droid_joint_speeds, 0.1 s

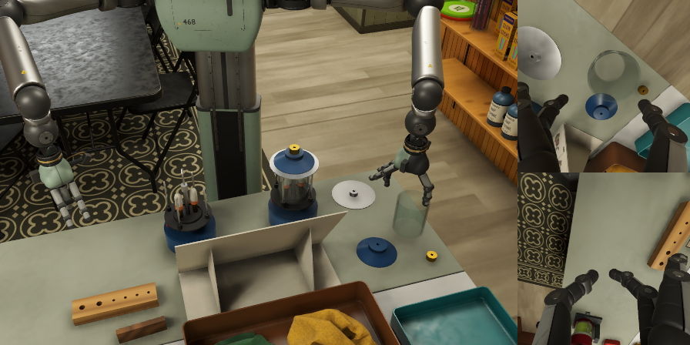R joints 97 51 -121 93 -64 3 90, 532 -351 204, 0 0 -100, 75 66 0, 15, tips 0 -17 145, 23 96 135, 0 16 147, -23 103 129. L joints 95 86 -125 95 -59 -2 -30, 372 570 154, 1 0 -100, 62 78 0, 106, tips 0 63 145, 23 -102 129, 0 -61 147, -23 -101 131. Torso joints 903. Base. Camera 1528 268 1146, -77 -8 -63, -8 100 -2

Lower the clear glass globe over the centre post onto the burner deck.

[0.00, 0.00, 0.00, -0.01, 0.00, 0.01, -0.01, 0.88, 0.000, 0.000, 0.000, 0.000, 0.000, 0.000, 0.000, 0.000, 0.000, 0.000, 0.000, 0.000, -0.10, 0.02, -0.02, -0.20, 0.11, 0.09, -0.15, 0.16, 0.000, 0.000, 0.000, 0.000, 0.000, 0.000, 0.000, 0.000, 0.000, 0.000, 0.000, 0.000, 0.000, 0.000, 0.000, 0.00]
